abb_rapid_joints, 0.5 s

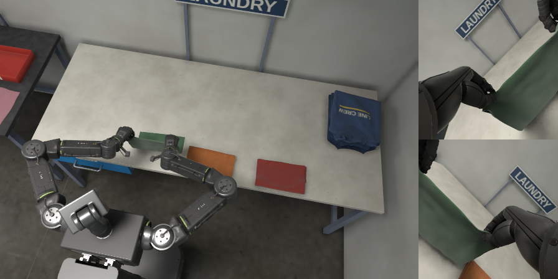R joints 90 46 -100 120 27 -64 84, 557 -99 1030, 34 6 -94, 93 16 34, 1, tips 11 33 104, 14 48 105, 3 45 105, -11 40 102, -23 42 92. L joints 92 45 -102 120 28 -64 85, 557 98 1030, 34 -6 -94, -93 16 -34, 0, tips 14 -31 105, 18 -45 106, 3 -42 104, -11 -38 103, -24 -40 92. Torso joints 754. Base. Camera -109 -393 2467, 45 6 -89, 18 -98 2
T_ROB_R: MoveAbsJ [89.9,45.7,-99.6,120.4,27.4,-64.4,83.5], vmax, fine, tool0;
T_ROB_R: g_MoveTo 1.0;
T_ROB_R: Set_thumb [11.4,33.1,104.0];
T_ROB_R: Set_index [14.2,48.1,105.4];
T_ROB_R: Set_middle [3.4,45.5,105.1];
T_ROB_R: Set_ring [-10.6,40.1,102.4];
T_ROB_R: Set_little [-23.1,42.0,91.7];
T_ROB_L: MoveAbsJ [92.1,44.9,-102.0,120.3,27.7,-64.3,85.3], vmax, fine, tool0;
T_ROB_L: g_MoveTo 0.0;
T_ROB_L: Set_thumb [14.0,-31.2,104.6];
T_ROB_L: Set_index [18.5,-44.9,106.1];
T_ROB_L: Set_middle [2.6,-42.1,104.2];
T_ROB_L: Set_ring [-10.8,-38.5,102.6];
T_ROB_L: Set_little [-23.5,-39.5,91.9];
Set_torso [753.6];
Set_base [0.0,0.0,0.0];

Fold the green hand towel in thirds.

T_ROB_R: MoveAbsJ [83.7,47.8,-101.8,128.7,15.3,-69.8,90.0], vmax, fine, tool0;
T_ROB_R: g_MoveTo 0.0;
T_ROB_R: Set_thumb [16.7,60.2,90.2];
T_ROB_R: Set_index [16.3,31.6,98.4];
T_ROB_R: Set_middle [4.1,37.5,101.0];
T_ROB_R: Set_ring [-10.5,40.4,102.3];
T_ROB_R: Set_little [-23.0,42.5,91.7];
T_ROB_L: MoveAbsJ [86.6,47.0,-105.0,128.9,15.3,-70.1,92.3], vmax, fine, tool0;
T_ROB_L: Set_thumb [17.1,-61.3,89.1];
T_ROB_L: Set_index [15.9,-26.5,97.4];
T_ROB_L: Set_middle [3.6,-36.5,101.5];
T_ROB_L: Set_ring [-10.8,-38.8,102.6];
T_ROB_L: Set_little [-23.5,-39.9,91.9];
Set_base [-0.1,0.0,0.0];
